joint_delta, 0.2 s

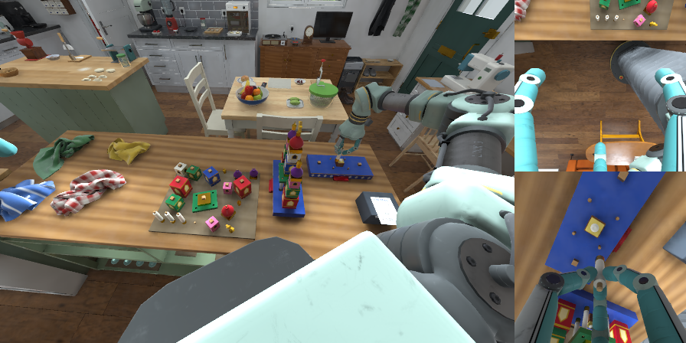R joints 102 73 -121 71 -106 87 -1, 435 -612 158, -1 0 -100, -88 48 1, 9, tips 0 -13 146, 10 6 146, -11 6 146. L joints 136 49 -94 104 -109 145 -86, 371 258 532, 0 0 -100, 0 -100 0, 142, tips 0 82 147, 71 -41 147, -71 -41 147. Torso joints 499. Base. Head -26 49. Camera 95 -36 671, 58 -28 -76, -44 -90 0

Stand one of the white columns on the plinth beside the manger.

R435489513473537432510491t500515492i482489487m519489488 B500500500 E501500
